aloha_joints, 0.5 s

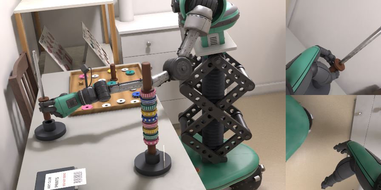R joints 37 68 -121 99 -158 35 -73, 7 -357 518, -69 16 -70, 60 -42 -69, 96, tips 15 -12 123, 21 106 124, 4 106 125, -13 107 122, -28 104 102. L joints 31 29 17 61 65 -23 33, 678 535 889, 86 -44 -26, -46 -89 1, 20, tips 15 -30 124, 23 -65 125, 7 -65 125, -10 -43 56, -22 -41 51. Torso joints 240. Base. Camera 243 1763 1460, 5 -91 -41, -100 -2 -7
[0.534, 0.508, 0.296, 1.065, 1.131, -0.396, 0.580, 0.21, 0.015, -0.030, 0.124, 0.023, -0.065, 0.125, 0.007, -0.065, 0.125, -0.010, -0.043, 0.056, -0.022, -0.041, 0.051, 0.640, 1.185, -2.115, 1.722, -2.757, 0.607, -1.270, 1.00, 0.015, -0.012, 0.123, 0.021, 0.106, 0.124, 0.004, 0.106, 0.125, -0.013, 0.107, 0.122, -0.028, 0.104, 0.102, 0.240, 0.000, 0.000, 0.000]

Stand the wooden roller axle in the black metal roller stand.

[0.531, 0.504, 0.293, 1.035, 1.201, -0.379, 0.503, 0.05, 0.017, -0.053, 0.115, 0.022, -0.053, 0.121, 0.006, -0.052, 0.119, -0.010, -0.043, 0.056, -0.021, -0.041, 0.051, 0.639, 1.185, -2.115, 1.722, -2.758, 0.606, -1.269, 1.00, 0.015, -0.012, 0.123, 0.021, 0.106, 0.124, 0.004, 0.106, 0.125, -0.013, 0.107, 0.122, -0.028, 0.104, 0.102, 0.240, 0.000, 0.000, 0.000]
